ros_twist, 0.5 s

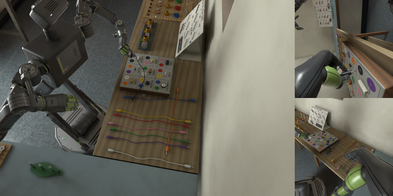R 321 -279 378, -31 38 -87, 77 64 1, 96, tips 15 -12 123, 21 106 124, 4 106 125, -13 107 122, -28 104 102. L 259 374 93, 79 -1 -61, -1 100 -2, 2, tips 16 -35 124, 16 -59 125, 7 -45 62, -11 -43 56, -22 -42 51. Base. Camera 930 -627 1247, -27 52 -81, 87 49 2

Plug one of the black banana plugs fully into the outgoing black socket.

right_twist: {linear: {x: 0.000, y: 0.000, z: 0.000}, angular: {x: 0.00, y: 0.00, z: 0.00}}
right_gripper: {position: 0.096}
right_thumb: {thumb_x: 0.000, thumb_y: 0.000, thumb_z: 0.000}
right_index: {index_x: 0.000, index_y: 0.000, index_z: 0.000}
right_middle: {middle_x: 0.000, middle_y: 0.000, middle_z: 0.000}
right_ring: {ring_x: 0.000, ring_y: 0.000, ring_z: 0.000}
right_little: {little_x: 0.000, little_y: 0.000, little_z: 0.000}
left_twist: {linear: {x: -0.001, y: -0.003, z: -0.007}, angular: {x: 0.01, y: -0.10, z: -0.01}}
left_gripper: {position: 0.000}
left_thumb: {thumb_x: 0.000, thumb_y: 0.000, thumb_z: 0.000}
left_index: {index_x: 0.000, index_y: 0.000, index_z: 0.000}
left_middle: {middle_x: 0.000, middle_y: 0.000, middle_z: 0.000}
left_ring: {ring_x: 0.000, ring_y: 0.000, ring_z: 0.000}
left_little: {little_x: 0.000, little_y: 0.000, little_z: 0.000}
cmd_vel: {linear: {x: 0.000, y: 0.000}, angular: {z: 0.000}}
